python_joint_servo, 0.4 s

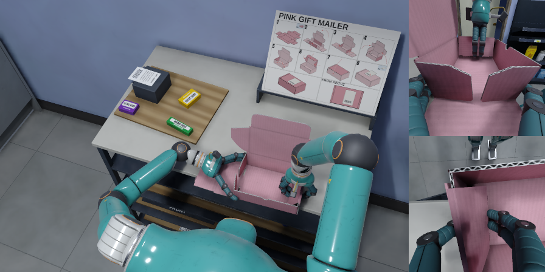R joints 128 28 -144 98 -41 31 138, 449 -106 877, 1 0 -100, 0 100 0, 35, tips 0 -27 145, 12 25 146, -12 26 146. L joints 32 41 -28 85 119 -63 8, 447 84 876, 2 -96 -27, -100 -2 0, 126, tips 0 85 140, 12 -86 139, -12 -84 141. Torso joints 484. Base. Camera -259 -159 2129, 53 28 -80, 37 -93 -8
right.servo_j([2.230, 0.489, -2.506, 1.715, -0.712, 0.541, 2.413])
right.gripper.move(0.035)
right.move_thumb(0.000, -0.027, 0.145)
right.move_index(0.012, 0.025, 0.146)
right.move_middle(-0.012, 0.026, 0.146)
left.servo_j([0.557, 0.713, -0.495, 1.491, 2.084, -1.098, 0.131])
left.gripper.move(0.126)
left.move_thumb(0.000, 0.085, 0.140)
left.move_index(0.012, -0.086, 0.139)
left.move_middle(-0.012, -0.084, 0.141)
torso.move(0.484)
base.move(0.000, 0.000, 0.000)

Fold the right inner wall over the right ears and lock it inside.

right.servo_j([2.216, 0.497, -2.503, 1.713, -0.732, 0.549, 2.421])
right.gripper.move(0.007)
right.move_thumb(0.000, -0.007, 0.139)
right.move_index(0.012, 0.011, 0.142)
right.move_middle(-0.012, 0.012, 0.142)
left.servo_j([0.558, 0.714, -0.494, 1.492, 2.084, -1.097, 0.132])
left.move_thumb(0.000, 0.078, 0.144)
left.move_index(0.012, -0.081, 0.142)
left.move_middle(-0.012, -0.078, 0.143)
